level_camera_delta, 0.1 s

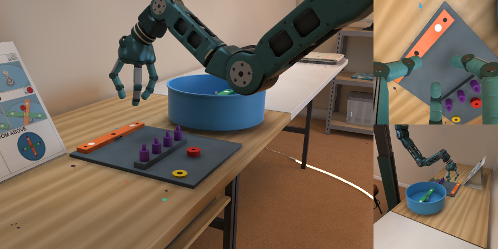R -136 247 990, -10 99 8, 95 12 -30, 48, tips 0 -33 152, 28 16 151, -28 16 152. Base. Camera 370, 0 31 95, 100 -1 0

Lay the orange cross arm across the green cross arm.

R488523523494515494502t500498501i502501501m498501501
